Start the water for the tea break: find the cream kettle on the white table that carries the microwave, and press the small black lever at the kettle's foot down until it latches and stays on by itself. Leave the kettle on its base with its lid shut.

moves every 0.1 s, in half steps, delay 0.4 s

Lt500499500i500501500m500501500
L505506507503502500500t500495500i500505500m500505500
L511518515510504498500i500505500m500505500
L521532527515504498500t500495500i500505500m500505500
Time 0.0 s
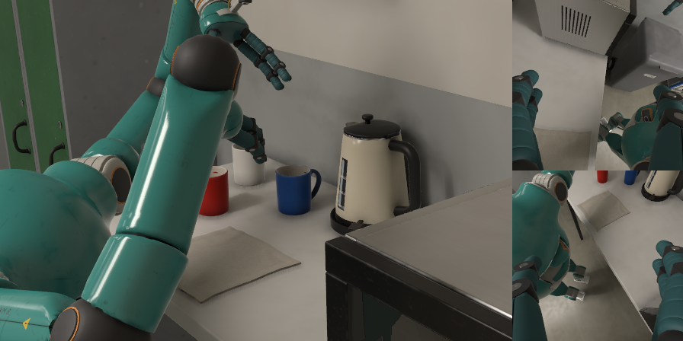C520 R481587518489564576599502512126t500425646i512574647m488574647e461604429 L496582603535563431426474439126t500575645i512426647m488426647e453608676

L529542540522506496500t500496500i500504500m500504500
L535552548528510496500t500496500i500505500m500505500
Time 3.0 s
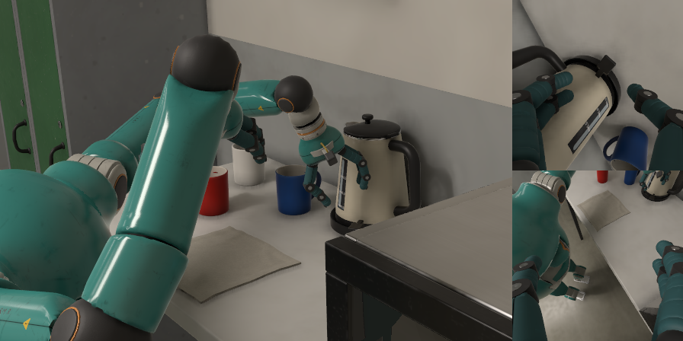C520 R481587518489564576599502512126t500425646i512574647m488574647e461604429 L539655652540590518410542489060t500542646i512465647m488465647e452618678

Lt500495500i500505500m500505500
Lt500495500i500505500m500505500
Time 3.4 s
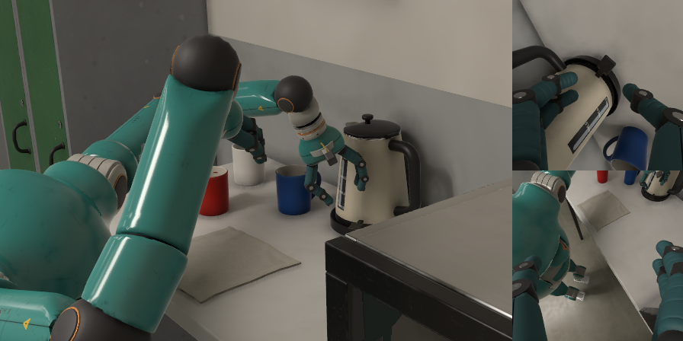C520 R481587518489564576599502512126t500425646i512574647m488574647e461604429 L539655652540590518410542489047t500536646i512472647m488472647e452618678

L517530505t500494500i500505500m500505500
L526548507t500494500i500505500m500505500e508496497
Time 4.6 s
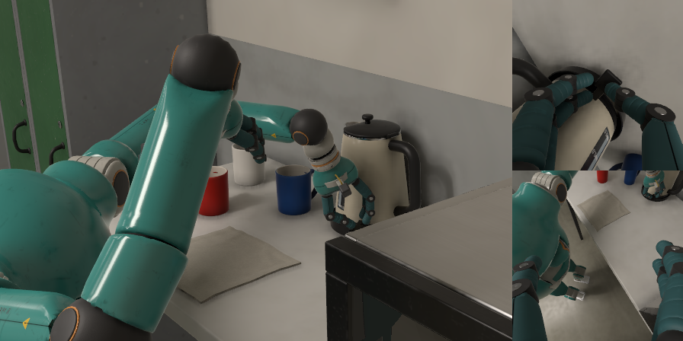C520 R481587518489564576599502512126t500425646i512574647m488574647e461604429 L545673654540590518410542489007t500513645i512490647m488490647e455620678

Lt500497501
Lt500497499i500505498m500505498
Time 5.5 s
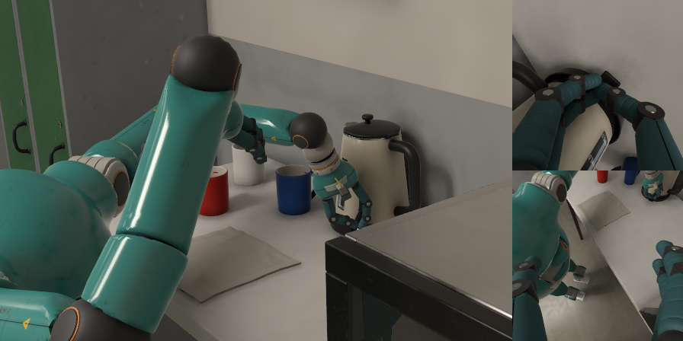C520 R481587518489564576599502512126t500425646i512574647m488574647e461604429 L545670654540590518410542489010t500516646i512488647m488488647e455618678

L457428482
L461444483
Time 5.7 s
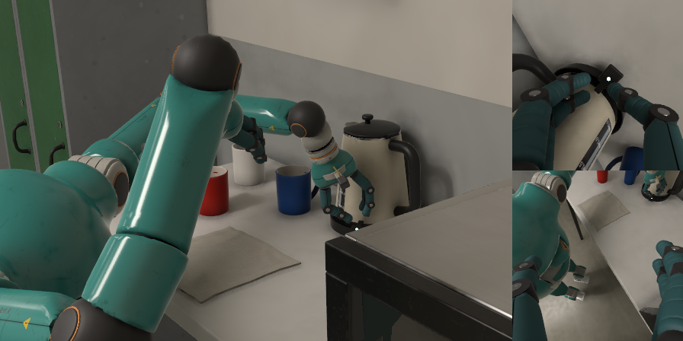C520 R481587518489564576599502512126t500425646i512574647m488574647e461604429 L543663653540590518410542489034t500528646i512477647m488477647e453615677

L471462487
L483476492
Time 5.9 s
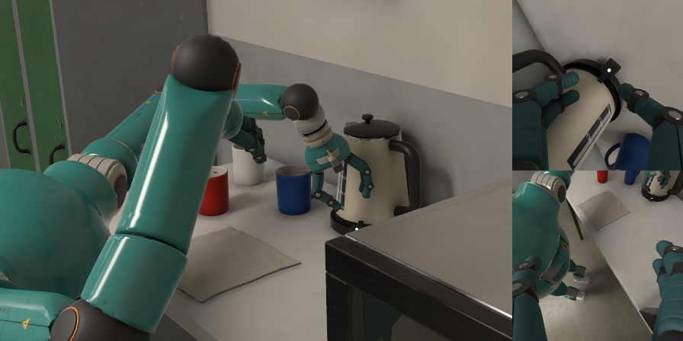C520 R481587518489564576599502512126t500425646i512574647m488574647e461604429 L539654651540590518410542489050t500535646i512468647m488468647e452616678

L493490496
hold
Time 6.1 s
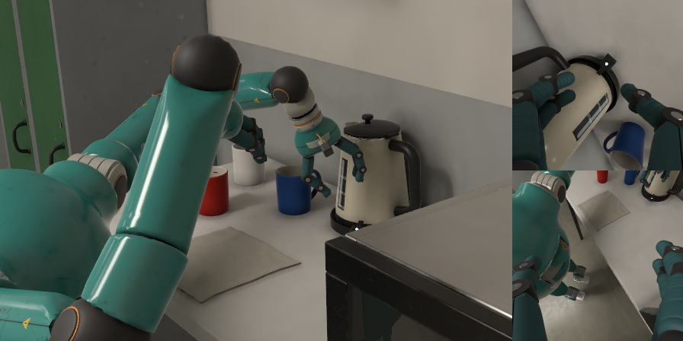C520 R481587518489564576599502512126t500425646i512574647m488574647e461604429 L535647649540590517410542489053t500536646i512466647m488466647e452617678

hold
hold
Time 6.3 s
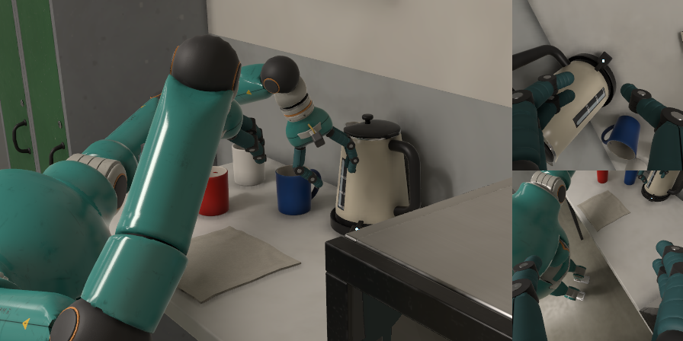C520 R481587518489564576599502512126t500425646i512574647m488574647e461604429 L532643648540590517410542489053t500536646i512466647m488466647e452617678

hold
hold
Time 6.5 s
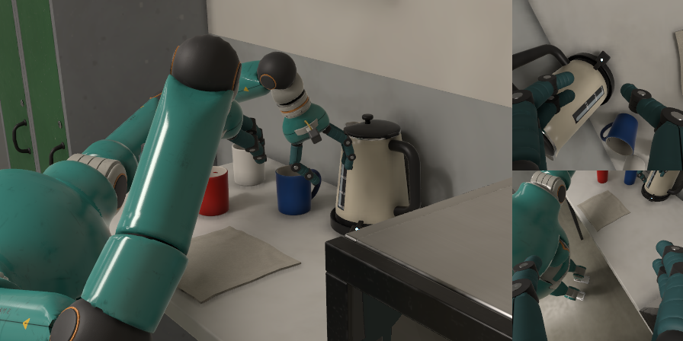C520 R481587518489564576599502512126t500425646i512574647m488574647e461604429 L531642648540590517410542489053t500536646i512465647m488465647e452616678

hold
hold
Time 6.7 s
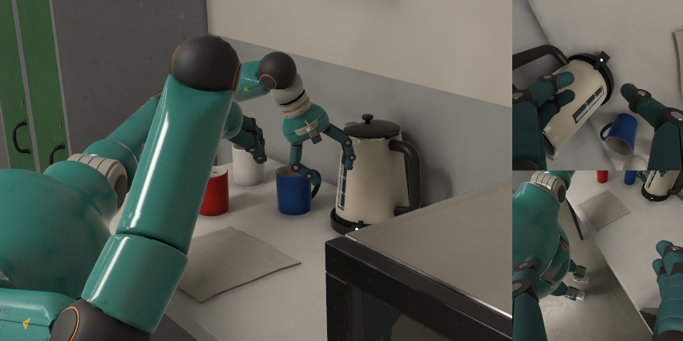C520 R481587518489564576599502512126t500425646i512574647m488574647e461604429 L532642648540590517410542489053t500536646i512465647m488465647e452616678

hold
hold
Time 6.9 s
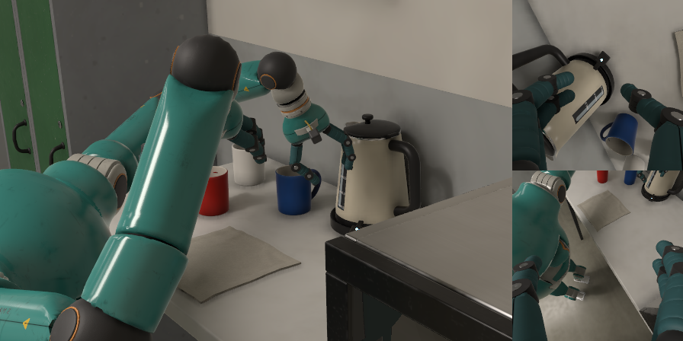C520 R481587518489564576599502512126t500425646i512574647m488574647e461604429 L532642648540590517410542489053t500536646i512465647m488465647e452616678

hold
hold
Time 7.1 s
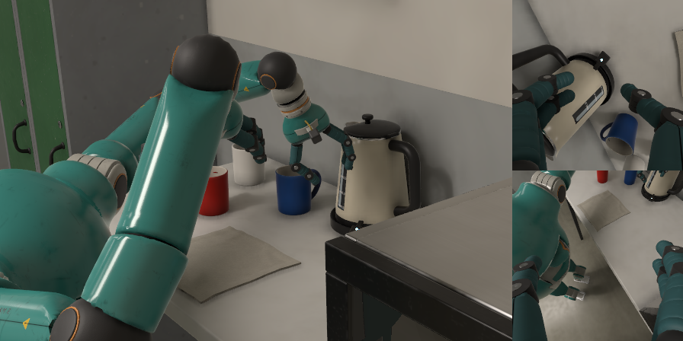C520 R481587518489564576599502512126t500425646i512574647m488574647e461604429 L532642648540590517410542489053t500536646i512465647m488465647e452616678

hold
hold
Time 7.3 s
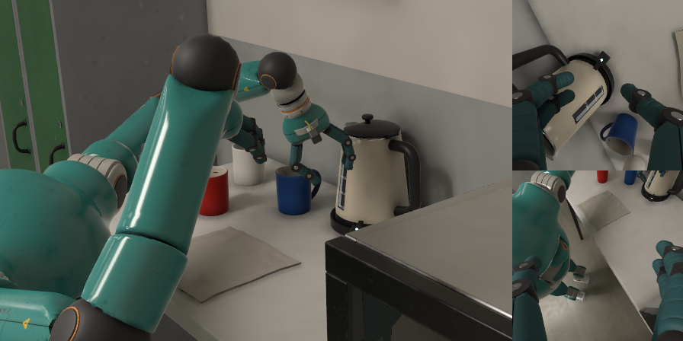C520 R481587518489564576599502512126t500425646i512574647m488574647e461604429 L532642648540590517410542489053t500536646i512465647m488465647e452616678

done
